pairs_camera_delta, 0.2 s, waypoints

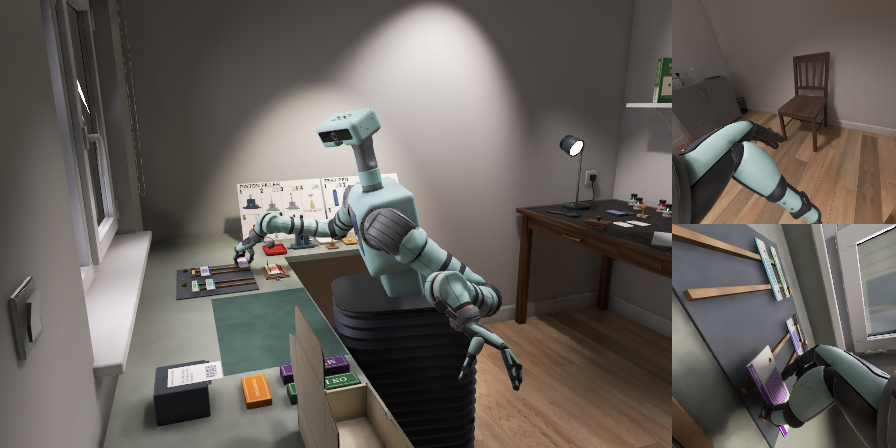R -369 150 1992, -11 79 61, -95 9 -29, 23, tips 13 14 104, 13 64 105, 5 36 57. L 296 303 967, -16 93 -33, -94 -4 34, 81, tips 13 10 103, 18 -89 104, 3 -90 105. Base. Camera 649, -2 -97 -24

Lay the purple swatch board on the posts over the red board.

R: position x=+17 y=-24 z=-12 rotation rx=+0.0 ry=+0.1 rz=-0.1 grip=-15 thumb thumb_x=+1 thumb_y=+15 thumb_z=-3 index index_x=+1 index_y=-15 index_z=-3 middle middle_x=+0 middle_y=+0 middle_z=-2 | L: position x=+0 y=+0 z=+0 thumb thumb_x=+0 thumb_y=+0 thumb_z=+0 index index_x=+0 index_y=+0 index_z=+0 middle middle_x=+0 middle_y=+0 middle_z=+0
